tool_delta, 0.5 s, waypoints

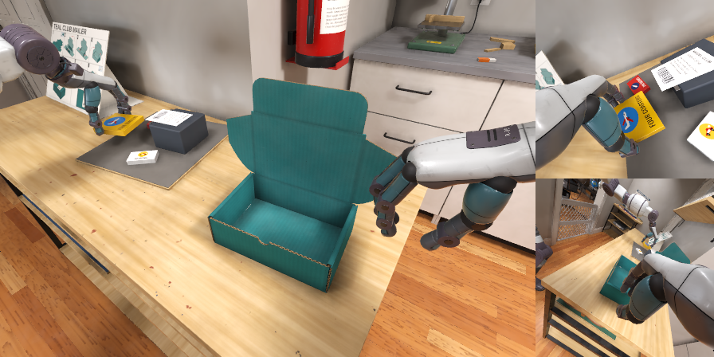R 178 285 246, -13 99 7, -87 -14 47, 30, tips 21 33 153, 30 83 154, 6 83 154. L -472 360 759, -1 100 0, -24 0 -97, 95, tips 21 -2 153, 30 -117 155, 6 -117 155. Base. Camera 441, -2 62 79, 100 3 0

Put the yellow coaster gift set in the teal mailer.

R500500500500500500499t500500500i500501500m500499500 L557539428499500528485t501480500i500511501m500508500
